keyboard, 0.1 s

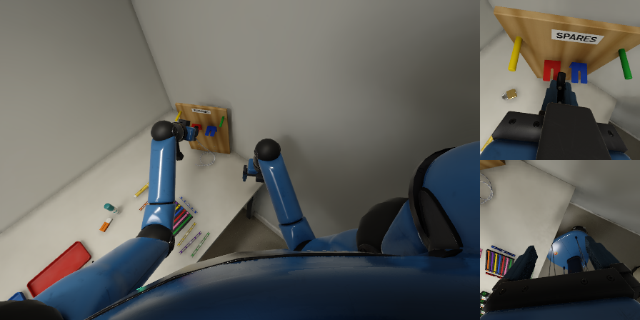R 71 730 353, -5 100 6, 99 6 -11, 94. L -196 664 539, 18 76 63, 96 0 -27, 15. Camera 931, 0 86 52, 100 0 0

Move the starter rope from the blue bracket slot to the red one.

L> a5 w3 q2 x15
